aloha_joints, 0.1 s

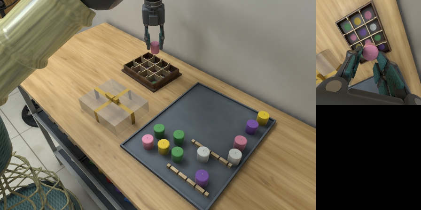R joints 128 19 48 89 -50 -69 -6, 800 -41 170, -1 0 -100, 82 -57 0, 36. Torso joints 539. Base. Camera 307 -778 675, 40 60 -69, 81 -58 -3
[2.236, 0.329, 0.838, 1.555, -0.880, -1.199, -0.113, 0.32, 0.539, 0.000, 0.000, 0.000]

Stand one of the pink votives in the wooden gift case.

[2.198, 0.242, 0.860, 1.479, -0.863, -1.192, -0.074, 0.00, 0.538, 0.000, 0.000, 0.000]
